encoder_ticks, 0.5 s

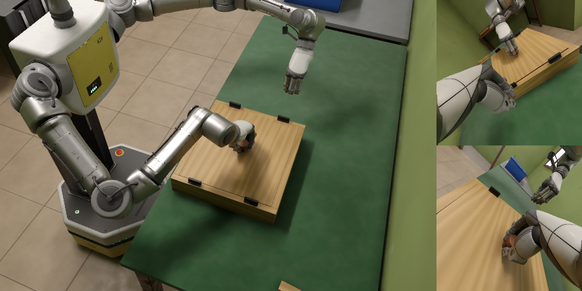R joints 58 37 -48 106 72 -65 -13, 650 -3 94, 15 7 -99, 18 98 9, 14, tips 16 35 133, 25 63 134, 8 68 135, -11 63 131. L joints 79 55 -63 65 122 -79 -64, 739 273 158, 0 0 -100, -2 100 0, 4, tips 17 -40 134, 25 -61 135, 7 -61 135, -11 -61 131. Torso joints 622. Base. Camera 857 -771 1064, -22 59 -77, 93 37 1
2705,2466,1507,3252,2864,1309,1906,14,16,35,133,25,63,134,8,68,135,-11,63,131,2947,2669,1329,2785,3433,1144,1319,4,17,-40,134,25,-61,135,7,-61,135,-11,-61,131,622,0,0,2048

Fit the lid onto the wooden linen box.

2700,2464,1504,3247,2861,1314,1900,1,13,56,125,23,53,130,6,55,128,-11,63,131,2947,2667,1329,2782,3433,1144,1318,4,17,-40,134,25,-61,135,7,-61,135,-11,-62,131,622,0,0,2048
